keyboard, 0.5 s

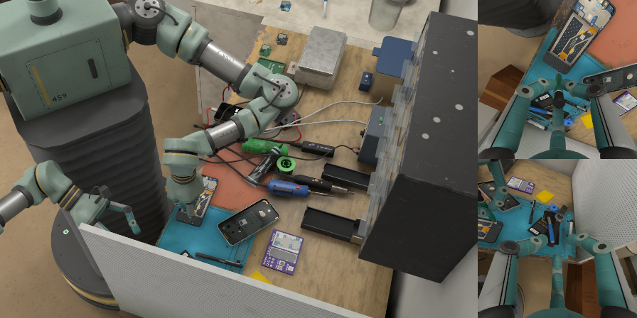R -250 1118 552, 78 50 -38, -51 15 -85, 36, tips 0 -26 146, 23 13 147, -22 12 146. L -116 1160 668, 0 100 0, 70 0 71, 6, tips 0 14 146, 9 -4 147, -8 -3 146. Base. Camera 1259, 1 82 58, 100 -1 0

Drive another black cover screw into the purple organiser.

L> d2 w4 e61 z29
